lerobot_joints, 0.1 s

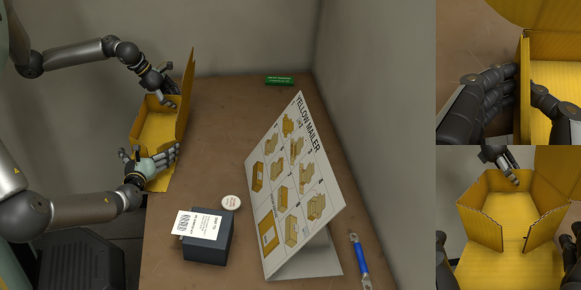R joints 34 48 -90 90 11 30 127, 452 -33 51, 30 94 -15, 95 -29 8, 126, tips 0 -89 136, 23 93 135, 0 86 139, -23 77 145. L joints -2 16 1 106 -46 -56 124, 560 224 45, 58 -19 -79, -33 -94 -2, 3, tips 0 25 144, 23 4 145, 0 5 144, -23 6 142. Torso joints 814. Base. Camera 486 -1057 942, 13 74 -66, 98 -19 -2
{"right_j1.pos": 33.6, "right_j2.pos": 47.6, "right_j3.pos": -90.3, "right_j4.pos": 90.2, "right_j5.pos": 11.4, "right_j6.pos": 29.7, "right_j7.pos": 127.4, "right_grip.pos": 100, "right_thumb_x.pos": 0.0, "right_thumb_y.pos": -89.4, "right_thumb_z.pos": 136.2, "right_index_x.pos": 23.0, "right_index_y.pos": 92.7, "right_index_z.pos": 134.5, "right_middle_x.pos": 0.0, "right_middle_y.pos": 86.4, "right_middle_z.pos": 138.8, "right_ring_x.pos": -23.0, "right_ring_y.pos": 76.9, "right_ring_z.pos": 145.1, "left_j1.pos": -1.9, "left_j2.pos": 16.1, "left_j3.pos": 1.3, "left_j4.pos": 105.8, "left_j5.pos": -46.3, "left_j6.pos": -55.9, "left_j7.pos": 124.3, "left_grip.pos": 2, "left_thumb_x.pos": 0.0, "left_thumb_y.pos": 25.3, "left_thumb_z.pos": 143.5, "left_index_x.pos": 23.0, "left_index_y.pos": 3.8, "left_index_z.pos": 144.7, "left_middle_x.pos": 0.0, "left_middle_y.pos": 4.7, "left_middle_z.pos": 143.7, "left_ring_x.pos": -23.0, "left_ring_y.pos": 5.6, "left_ring_z.pos": 142.2, "t1.pos": 814.0, "forward.pos": 0.0, "left.pos": 0.0, "turn_left.pos": 0.0}

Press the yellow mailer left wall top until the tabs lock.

{"right_j1.pos": 35.4, "right_j2.pos": 51.5, "right_j3.pos": -91.9, "right_j4.pos": 97.1, "right_j5.pos": 11.9, "right_j6.pos": 25.9, "right_j7.pos": 118.2, "right_grip.pos": 100, "right_thumb_x.pos": 0.0, "right_thumb_y.pos": -77.8, "right_thumb_z.pos": 143.7, "right_index_x.pos": 23.0, "right_index_y.pos": 81.1, "right_index_z.pos": 142.1, "right_middle_x.pos": 0.0, "right_middle_y.pos": 87.2, "right_middle_z.pos": 138.4, "right_ring_x.pos": -23.0, "right_ring_y.pos": 73.8, "right_ring_z.pos": 146.4, "left_j1.pos": -1.9, "left_j2.pos": 16.2, "left_j3.pos": 0.2, "left_j4.pos": 105.2, "left_j5.pos": -44.6, "left_j6.pos": -55.9, "left_j7.pos": 123.2, "left_grip.pos": 0, "left_thumb_x.pos": 0.0, "left_thumb_y.pos": 0.0, "left_thumb_z.pos": 134.3, "left_index_x.pos": 23.0, "left_index_y.pos": 21.2, "left_index_z.pos": 133.8, "left_middle_x.pos": 0.0, "left_middle_y.pos": 21.2, "left_middle_z.pos": 133.1, "left_ring_x.pos": -23.0, "left_ring_y.pos": 20.1, "left_ring_z.pos": 132.7, "t1.pos": 813.6, "forward.pos": 0.0, "left.pos": -0.2, "turn_left.pos": 0.0}
